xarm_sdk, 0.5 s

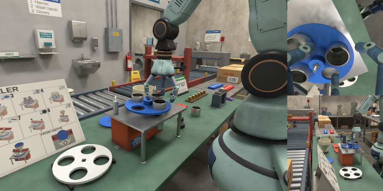R 312 -61 225, 1 2 -100, -22 97 1, 85, tips 0 -50 146, 44 25 146, -44 25 146. Base. Camera 101 548 426, 41 -86 -30, -90 -44 2
arm.set_servo_cartesian([311.8, -60.8, 225.3, 179.2, 0.8, -167.1])
arm.set_gripper_position(509)
arm.move_thumb(0.0, -50.2, 146.3)
arm.move_index(43.6, 25.2, 146.3)
arm.move_middle(-44.1, 25.5, 146.3)
base.move(0.0, 0.0, 0.0)

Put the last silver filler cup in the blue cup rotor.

arm.set_servo_cartesian([288.0, -168.0, 243.1, 178.8, 0.4, -184.5])
arm.set_gripper_position(514)
arm.move_thumb(0.0, -51.0, 146.2)
arm.move_index(44.8, 25.7, 146.2)
arm.move_middle(-44.9, 26.0, 146.3)
base.move(0.2, -0.1, 0.0)
